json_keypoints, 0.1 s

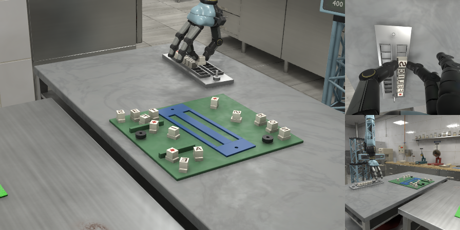R 457 -389 84, 11 -4 -99, 92 -37 12, 16, tips 0 -21 175, 30 95 176, 0 18 177, -30 95 176. Camera 1883 734 702, -68 -60 -42, -66 75 2
{"arm": {"points": [443.1, -384.2, 203.4, 440.0, -381.9, 82.1, 473.3, -395.4, 86.4], "thumb": [0.0, -21.0, 175.2], "index": [30.3, 95.0, 176.1], "middle": [0.0, 18.5, 177.3], "ring": [-30.3, 94.8, 176.3]}}

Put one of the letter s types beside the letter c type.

{"arm": {"points": [447.0, -385.8, 194.4, 449.7, -384.2, 73.9, 469.3, -392.0, 76.1], "thumb": [0.0, -7.2, 170.3], "index": [30.3, 94.6, 176.3], "middle": [0.0, -0.6, 169.3], "ring": [-30.3, 94.6, 176.4]}}
